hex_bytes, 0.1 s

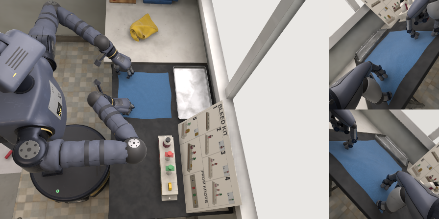R -84 1158 562, 5 100 1, 95 -5 30, 35, tips 14 19 125, 23 69 125, 6 70 125, -10 41 66, -22 39 59. L -94 1158 777, 4 100 -1, -96 5 29, 37, tips 14 -17 125, 24 -69 125, 6 -69 125, -10 -40 66, -21 -39 59. Base. Camera 1995, 10 89 44, 99 -11 0

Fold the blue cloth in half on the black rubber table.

7F780B800800800800CFB7FF811801800800800800800800800800800800800800800800800800800800C237FF7F0802800800800800800800800800800800800800800800800
